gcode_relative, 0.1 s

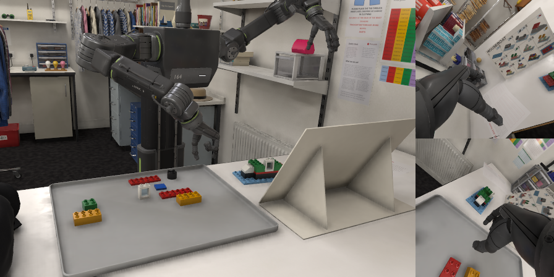R 525 -208 110, 0 1 -100, 20 98 1, 27, tips 13 12 104, 13 67 105, 6 36 63, -8 34 56, -18 33 50. L 499 298 424, 0 0 -100, -100 0 0, 81, tips 13 10 103, 18 -89 104, 3 -89 105, -11 -90 102, -24 -88 86. Base. Camera 1326 -808 471, -76 58 -29, 59 81 5

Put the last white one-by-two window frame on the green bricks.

T1 G91 G1 X-4.2 Y-23.9 Z-0.5 A-0.1 B0.4 C1.1 S26.7
